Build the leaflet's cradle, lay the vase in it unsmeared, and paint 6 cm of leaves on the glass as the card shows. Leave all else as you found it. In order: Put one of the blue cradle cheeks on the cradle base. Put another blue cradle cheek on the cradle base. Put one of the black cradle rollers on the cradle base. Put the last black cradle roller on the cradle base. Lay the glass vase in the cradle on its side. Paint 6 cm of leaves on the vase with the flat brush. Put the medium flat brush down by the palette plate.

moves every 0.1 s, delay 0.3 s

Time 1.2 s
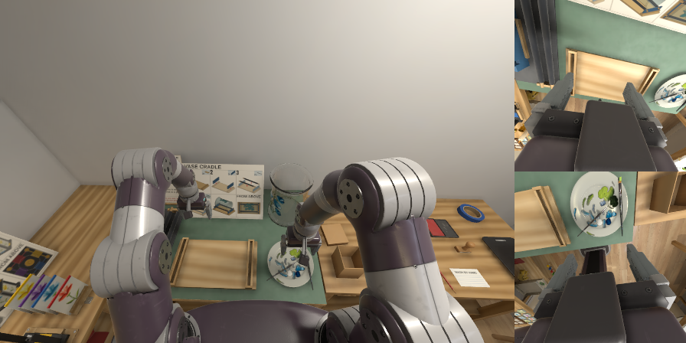C544 R537668324500600501600500500094e546550290 L438676364500600500600500500094e449566317 E500544

B507524496
B504513498
hold
R503500499
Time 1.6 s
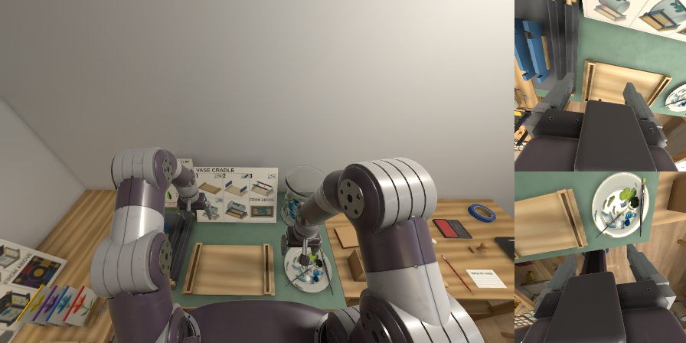C544 R538668324501600501600499500094e546550290 L439676363501600500600499500094e448566317 E500544

hold
hold
hold
hold
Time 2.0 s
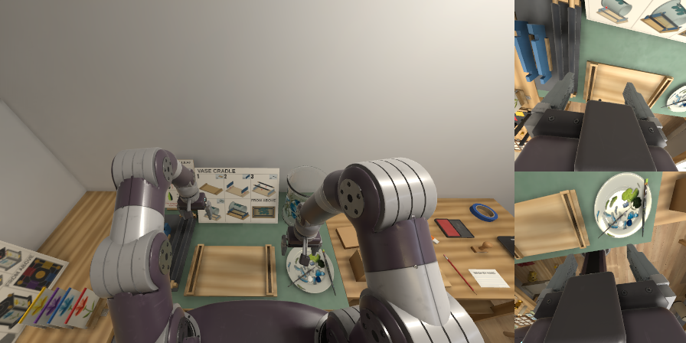C544 R537669324500600501600500500094e542550291 L437676363500600500600500500094e445566318 E500544

hold
hold
E501503
E507520
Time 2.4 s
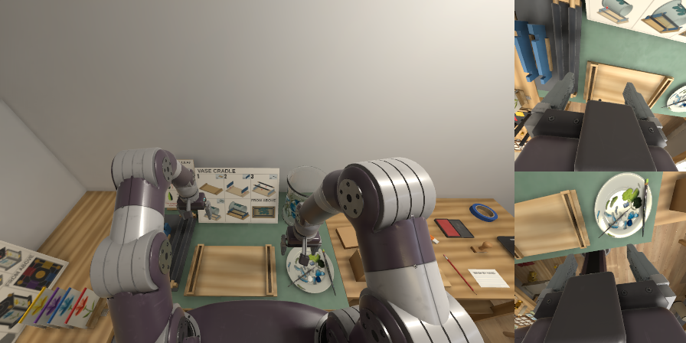C544 R537669324500600501600500500094e543550291 L438676363500600500600500500094e446566318 E500544

E515544
E522563
E521561
E514541
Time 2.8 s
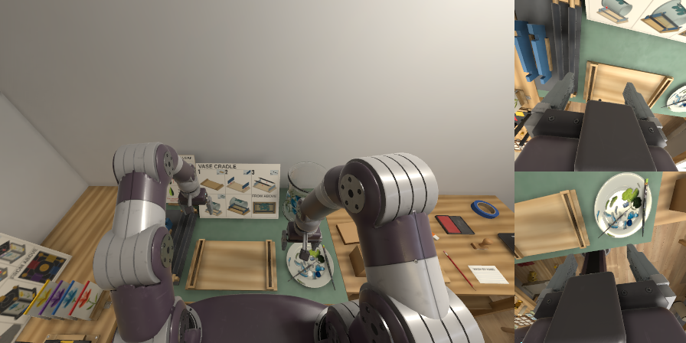C548 R539667324500600501600500498094e544549291 L441675366500600500600500498094e447565320 E501548

hold
hold
hold
hold
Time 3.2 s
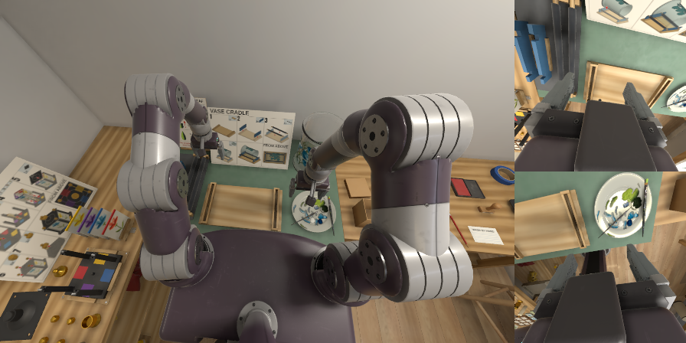C560 R546663324500600501600500491094e548545290 L451671373500600500600500491094e454561327 E506560

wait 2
R505499499500502500500 L493504498500500500495
R511499499500505500500 L483509498500500500482
R522499499500510500500 L472516497
R532500499500514500500 L463521496500500500488
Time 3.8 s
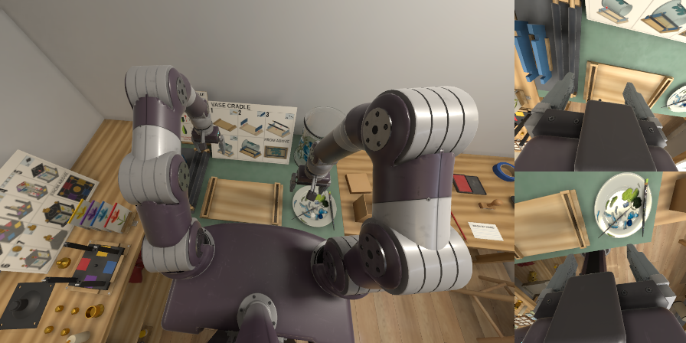C560 R546663324500600501600500490094e549545290 L451671373500600500600500490094e454561327 E506560

R537500497500516500500 L459524496
R538499494500516499500 L459524496501500501488
R539499491500517499500 L459523496501501501500
R538499489500517499500 L458523495500501501488
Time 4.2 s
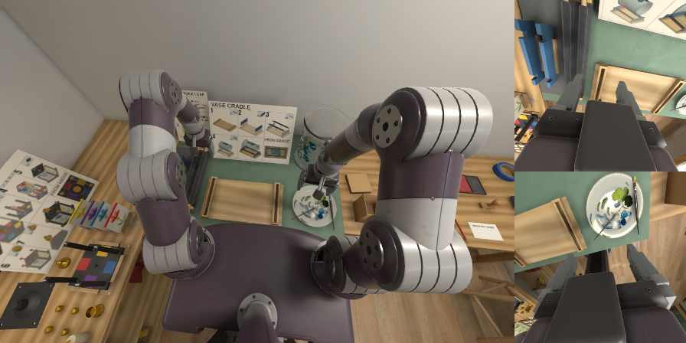C560 R557663324499600500597501474094e555545290 L438679372501600499600499490064e444568330 E506560

R537500487500517499500 L458523496
R537500485500517498500 L459523496501500501496
R536500482500517498500 L462522496
R532499481499516499500 L466520497
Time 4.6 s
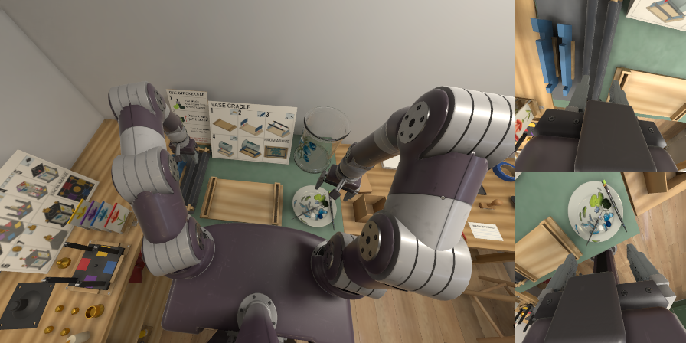C560 R573663320499600501587501451094e563545288 L420690370501600499599499489040e433577332 E506560

R523499485499511499500 L474515497
R514499491500507499500 L483510498
R507500495 L492504499
L497500499
